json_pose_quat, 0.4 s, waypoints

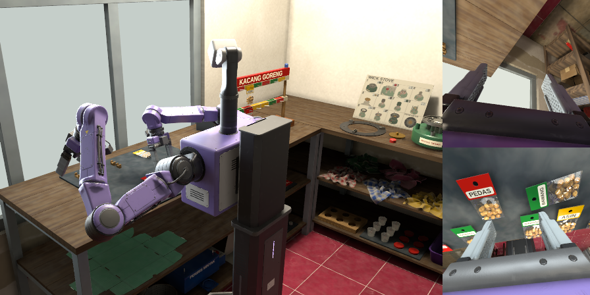R 463 -58 850, -30 -1 -95, -1 -100 1, 74. L 356 445 1031, 47 17 -87, -34 94 0, 94. Base. Camera -858 1111 1621, 60 -71 -37, -76 -65 1
{"right": {"position": [0.463, -0.058, 0.850], "rotation": [0.005, 0.988, -0.008, -0.151], "gripper": 0.074}, "left": {"position": [0.356, 0.445, 1.031], "rotation": [0.255, -0.168, 0.951, 0.046], "gripper": 0.094}, "base": [0.000, 0.000, 0.000]}

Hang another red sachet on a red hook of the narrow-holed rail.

{"right": {"position": [0.464, 0.000, 0.815], "rotation": [0.001, 0.977, -0.002, -0.215]}, "left": {"rotation": [0.255, -0.168, 0.951, 0.045]}}
